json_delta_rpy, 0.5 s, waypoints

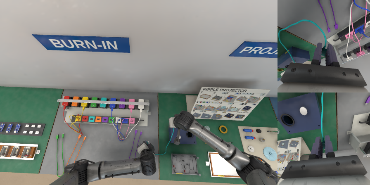R 300 -221 178, 0 1 -100, 5 100 1, 11. L 180 -40 134, 42 2 -91, 69 65 33, 15. Base. Head 0 69. Camera 216 0 941, 36 0 -93, 0 -100 0

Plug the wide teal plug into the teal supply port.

{"right": {"position": {"x": 8.3, "y": 58.1, "z": -0.3}, "rotation": {"roll": -0.1, "pitch": -0.1, "yaw": 0.0}, "grip": 0.00}, "left": {"position": {"x": 0.5, "y": 59.7, "z": 39.7}, "rotation": {"roll": 21.5, "pitch": -9.7, "yaw": -32.7}, "grip": 0.00}}
